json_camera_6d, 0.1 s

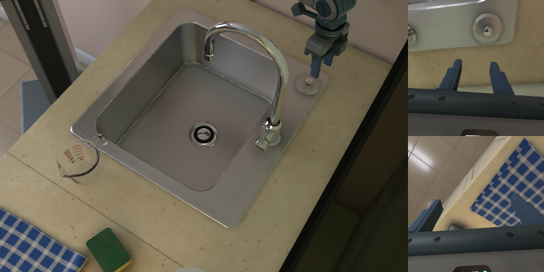R -650 166 1025, 0 50 87, 98 -18 11, 110. L 295 -174 1236, 5 57 82, 69 -61 39, 44. Camera 2055, 0 -50 -87
{"right": {"position": [-0.650, 0.166, 1.025], "rotation": [-0.213, -0.847, 0.487, 0.977, -0.184, 0.107], "gripper": 0.110}, "left": {"position": [0.295, -0.174, 1.236], "rotation": [-0.723, -0.542, 0.428, 0.688, -0.615, 0.385], "gripper": 0.044}}

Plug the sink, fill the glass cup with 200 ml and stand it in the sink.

{"right": {"position": [-0.650, 0.166, 1.025], "rotation": [-0.213, -0.846, 0.488, 0.977, -0.184, 0.106], "gripper": 0.110}, "left": {"position": [0.288, -0.186, 1.287], "rotation": [-0.732, -0.584, 0.350, 0.681, -0.631, 0.370], "gripper": 0.044}}
